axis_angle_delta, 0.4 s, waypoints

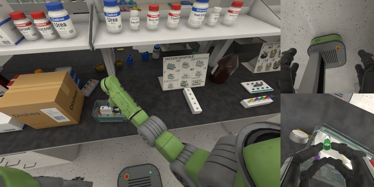R 509 85 1027, 1 -2 -100, -39 92 -2, 10, tips 18 -13 146, 18 13 146, -18 6 146, -18 -5 146. L 98 436 694, -7 -28 -96, 97 -26 0, 126, tips 18 74 147, 18 -74 147, -18 -74 147, -18 74 147. Base. Head -8 51. Camera 107 -8 1683, 62 -9 -78, -14 -99 0

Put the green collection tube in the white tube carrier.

right position: 0.0 0.0 0.0; rotation: 0.55 0.82 0.12 0.4; gripper: 1.9; thumb: 0.0 -0.5 0.0; index: 0.0 0.5 0.0; middle: 0.0 0.6 0.1; ring: 0.0 -0.6 0.1
left position: 0.0 0.0 0.0; ring: 0.0 0.0 0.0
base: 0.0 0.0 0.0
